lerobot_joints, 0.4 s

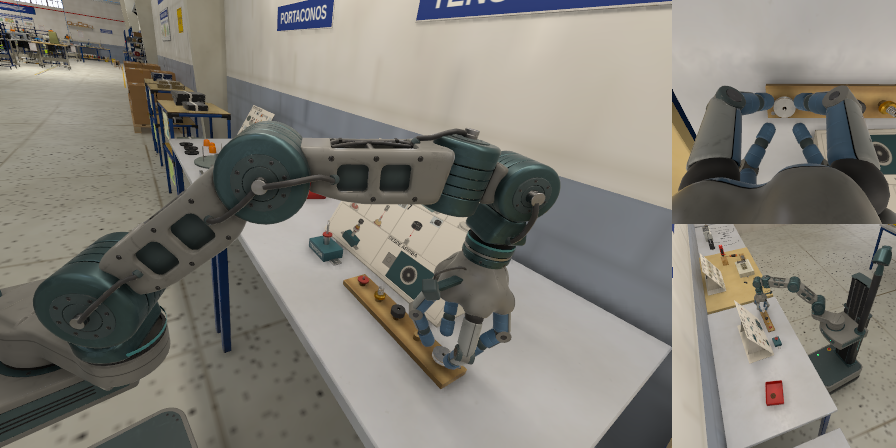R joints 59 -23 40 55 -1 86 -73, 534 -430 59, -1 1 -100, 79 61 0, 44, tips 0 -31 157, 31 0 157, 0 31 157, -31 0 157. Torso joints 520. Base. Camera 141 -557 415, 61 66 -44, 77 -63 12
{"j1.pos": 59.3, "j2.pos": -22.7, "j3.pos": 40.1, "j4.pos": 54.8, "j5.pos": -1.0, "j6.pos": 85.6, "j7.pos": -73.0, "grip.pos": 27, "thumb_x.pos": 0.0, "thumb_y.pos": -31.2, "thumb_z.pos": 157.4, "index_x.pos": 30.9, "index_y.pos": 0.0, "index_z.pos": 157.0, "middle_x.pos": 0.0, "middle_y.pos": 31.4, "middle_z.pos": 157.2, "ring_x.pos": -31.1, "ring_y.pos": 0.0, "ring_z.pos": 157.2, "t1.pos": 520.0, "forward.pos": 0.0, "left.pos": 0.0, "turn_left.pos": 0.0}

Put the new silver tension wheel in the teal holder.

{"j1.pos": 59.8, "j2.pos": -23.6, "j3.pos": 39.7, "j4.pos": 56.7, "j5.pos": -0.5, "j6.pos": 83.7, "j7.pos": -73.1, "grip.pos": 27, "thumb_x.pos": 0.0, "thumb_y.pos": -30.8, "thumb_z.pos": 157.4, "index_x.pos": 30.6, "index_y.pos": 0.0, "index_z.pos": 156.9, "middle_x.pos": 0.0, "middle_y.pos": 30.9, "middle_z.pos": 157.1, "ring_x.pos": -31.3, "ring_y.pos": 0.0, "ring_z.pos": 157.3, "t1.pos": 520.0, "forward.pos": 0.1, "left.pos": 0.0, "turn_left.pos": 0.0}
